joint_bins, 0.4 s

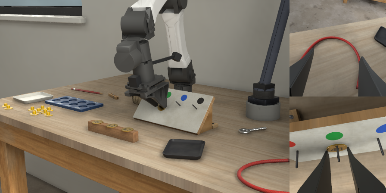R joints 30 21 97 72 84 16, 284 -138 60, -20 0 -98, -23 97 5, 31. L joints -56 -39 162 36 31 118, 286 341 116, 82 -31 -48, -33 -94 5, 75. Camera 1005 806 361, -56 -80 -23, -81 58 -2

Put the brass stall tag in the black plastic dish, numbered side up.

126 138 105 143 128 125 94 128 128 128 128 128 128 255
